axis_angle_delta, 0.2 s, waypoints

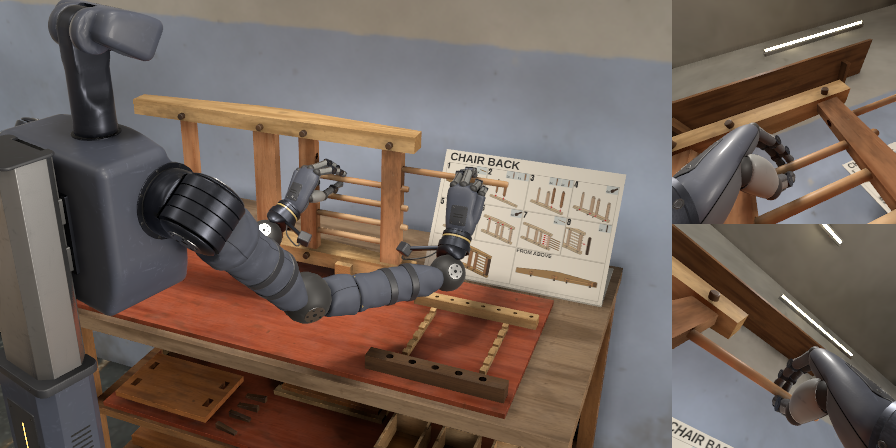R 741 -299 302, 96 26 14, -13 -4 99, 9, tips 15 34 124, 24 58 125, 7 58 125, -10 42 56, -22 42 51. L 658 -7 256, 98 -15 -13, -13 -4 -99, 9, tips 14 -35 124, 23 -59 126, 6 -58 126, -10 -43 56, -22 -42 51. Base. Camera -703 -1148 1000, 69 58 -43, 64 -77 -1

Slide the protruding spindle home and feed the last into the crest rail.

right position: -0.4 1.1 0.0; gripper: 0.0; thumb: 0.1 1.1 -0.3; index: 0.0 -0.4 -0.1; middle: -0.1 -0.6 -0.2; ring: 0.0 0.0 0.1; little: 0.0 0.0 0.0
left position: 0.0 0.0 0.0; rotation: 0.93 0.25 0.27 0.1; gripper: 0.0; thumb: 0.0 -1.1 -0.3; index: -0.1 0.7 -0.2; middle: 0.0 0.3 -0.1; ring: 0.0 0.1 0.0; little: 0.1 0.0 0.1
base: 0.0 0.0 0.0
